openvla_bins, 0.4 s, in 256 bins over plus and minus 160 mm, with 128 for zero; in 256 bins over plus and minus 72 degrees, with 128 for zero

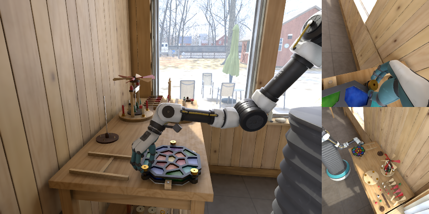R -61 230 767, 0 96 29, -81 17 -56, 24, tips 15 27 124, 24 66 125, 6 66 125, -10 40 66, -22 39 60. Base. Camera 489, 0 -96 -29

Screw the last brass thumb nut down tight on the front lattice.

128 128 128 128 128 128 11 132 157 114 126 115 122 127 115 121 128 128 126 129 128 126 128 128 128
